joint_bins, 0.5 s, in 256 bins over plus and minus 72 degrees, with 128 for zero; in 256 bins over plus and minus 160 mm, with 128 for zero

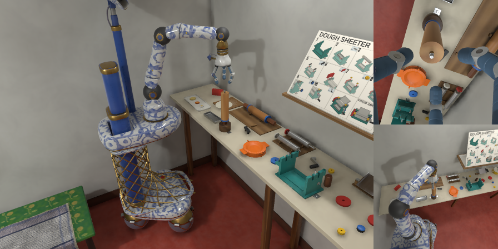R joints 13 11 -24 85 5 84 -35, 418 -231 317, 2 0 -100, 100 -4 2, 62, tips 0 -39 147, 33 19 147, -33 19 146. Torso joints 479. Base. Camera -298 -1589 945, 29 81 -51, 93 -37 -7

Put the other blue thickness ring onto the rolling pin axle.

128 128 128 128 128 128 128 111 128 128 128 128 128 128 128 128 128 128 128 110 128
